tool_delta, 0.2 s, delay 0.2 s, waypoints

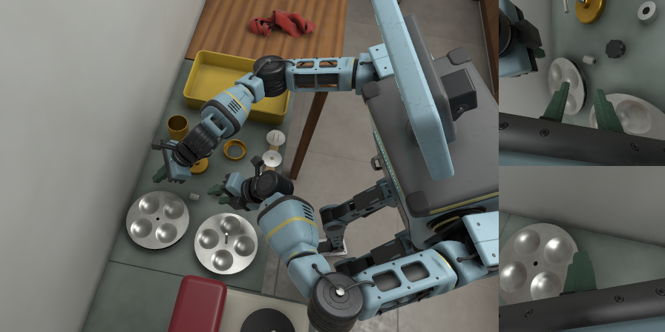R -202 1021 523, -62 77 -16, -27 -2 96, 0. L -25 991 458, -68 71 20, 66 71 -26, 37. Base. Camera 1107, 6 87 49, 100 -6 0

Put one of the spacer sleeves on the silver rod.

R500500500500499500500 L513498537499498585500 B500500500
